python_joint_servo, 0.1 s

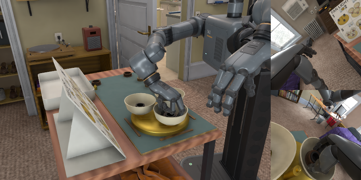R joints 90 -3 -67 57 118 -74 -67, 414 284 76, -5 4 -100, -75 66 6, 46, tips 17 15 124, 26 77 125, 6 77 126, -13 40 67. L joints -23 67 64 121 75 -101 21, 352 571 277, 0 0 -100, -94 -35 1, 96, tips 17 13 122, 29 -106 123, 6 -107 125, -18 -107 121. Torso joints 575. Camera 630 1012 518, -11 -90 -41, -99 13 -3
right.servo_j([1.568, -0.051, -1.172, 1.003, 2.059, -1.298, -1.166])
right.gripper.move(0.046)
right.move_thumb(0.017, 0.015, 0.124)
right.move_index(0.026, 0.077, 0.125)
right.move_middle(0.006, 0.077, 0.126)
right.move_ring(-0.013, 0.040, 0.067)
left.servo_j([-0.406, 1.169, 1.123, 2.109, 1.303, -1.760, 0.362])
left.gripper.move(0.096)
left.move_thumb(0.017, 0.013, 0.122)
left.move_index(0.029, -0.106, 0.123)
left.move_middle(0.006, -0.107, 0.125)
left.move_ring(-0.018, -0.107, 0.121)
torso.move(0.575)

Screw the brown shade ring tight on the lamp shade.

right.servo_j([1.563, -0.028, -1.185, 1.046, 2.048, -1.257, -1.116])
right.gripper.move(0.031)
right.move_thumb(0.018, 0.025, 0.122)
right.move_index(0.026, 0.075, 0.124)
right.move_middle(0.006, 0.074, 0.123)
right.move_ring(-0.013, 0.040, 0.065)
